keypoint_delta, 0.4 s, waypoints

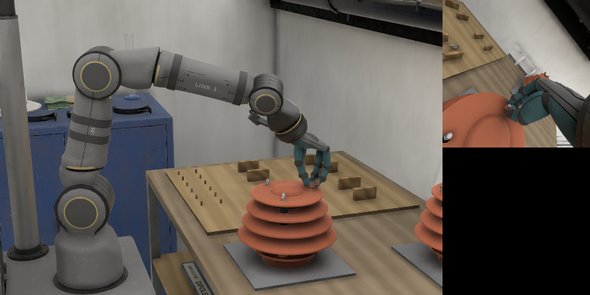R 176 459 1317, 0 100 0, 93 0 36, 6, tips 11 28 104, 20 45 105, 6 49 106. Base. Camera 628, 0 28 96, 100 1 0

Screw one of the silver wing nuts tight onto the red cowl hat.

R500498501496500497504500500t501499500i500501500m500501500 B500500500
